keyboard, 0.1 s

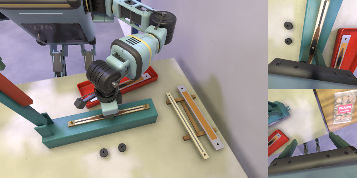R -457 394 374, 0 100 0, -100 0 -8, 110. L -64 554 305, 1 100 0, -27 0 96, 19. Base. Camera 636, 3 79 61, 100 -4 0

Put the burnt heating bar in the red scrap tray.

L> x5
